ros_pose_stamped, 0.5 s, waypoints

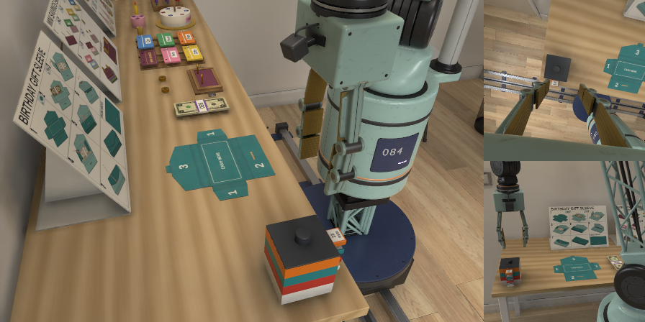R 453 -390 991, 0 0 -100, -100 -9 0, 80. Camera 903 -633 1387, -76 19 -62, 24 97 1
pose: {position: {x: 0.4533, y: -0.3903, z: 0.9908}, orientation: {x: -0.739, y: 0.674, z: 0.000, w: 0.000}}
gripper: {position: 0.0805}

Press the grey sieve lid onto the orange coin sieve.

finished: true
